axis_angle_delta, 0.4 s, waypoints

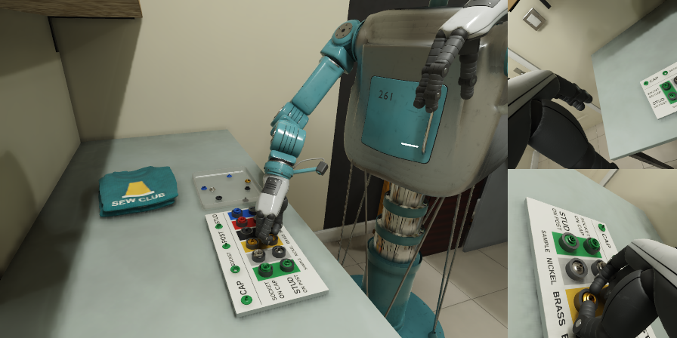R 529 -2 18, 3 2 -100, 88 47 4, 5, tips 18 32 107, 18 60 108, 7 44 68. L 398 222 349, 0 0 -100, -100 0 0, 96, tips 15 12 123, 21 -106 124, 4 -106 125. Base. Camera 866 431 429, -51 -76 -41, -83 56 0

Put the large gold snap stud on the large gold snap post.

right position: 0.0 0.0 -0.1; rotation: -0.74 0.67 -0.07 0.1; gripper: 1.0; thumb: 0.0 -0.3 0.1; index: 0.0 0.3 0.0; middle: 0.0 0.0 0.1
left position: 0.0 0.0 0.0
base: 0.0 0.0 0.0
